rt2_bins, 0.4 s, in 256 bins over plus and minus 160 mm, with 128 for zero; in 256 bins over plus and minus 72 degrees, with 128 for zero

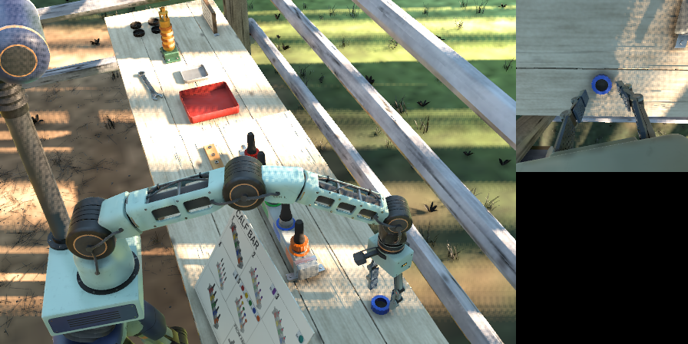R 700 -112 63, 0 0 -100, -40 92 0, 66. Base. Camera 272 -948 1268, 11 75 -65, 98 -19 -5

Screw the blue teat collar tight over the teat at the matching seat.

0 127 128 122 129 128 127 133 128 128 128
